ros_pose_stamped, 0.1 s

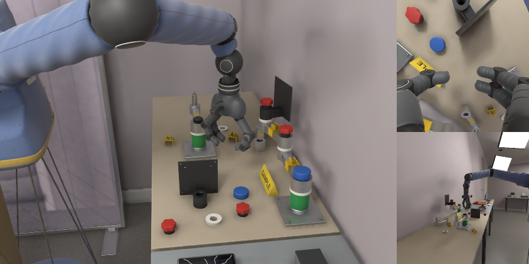R 729 -283 123, 0 3 -100, -63 77 2, 48, tips 0 -36 159, 15 34 160, -15 34 160. Base. Camera 447 -1354 712, 16 88 -44, 98 -19 -3
pose: {position: {x: 0.7292, y: -0.2827, z: 0.1235}, orientation: {x: -0.337, y: 0.941, z: 0.014, w: 0.004}}
gripper: {position: 0.0476}
thumb: {thumb_x: 0.0000, thumb_y: -0.0358, thumb_z: 0.1586}
index: {index_x: 0.0152, index_y: 0.0345, index_z: 0.1601}
middle: {middle_x: -0.0152, middle_y: 0.0342, middle_z: 0.1602}
base: {forward: 0.0000, left: 0.0000, turn_left: 0.000}

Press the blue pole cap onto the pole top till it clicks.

pose: {position: {x: 0.7361, y: -0.3352, z: 0.1078}, orientation: {x: -0.262, y: 0.965, z: 0.005, w: 0.004}}
gripper: {position: 0.0477}
thumb: {thumb_x: 0.0000, thumb_y: -0.0357, thumb_z: 0.1585}
index: {index_x: 0.0152, index_y: 0.0346, index_z: 0.1600}
middle: {middle_x: -0.0152, middle_y: 0.0349, middle_z: 0.1601}
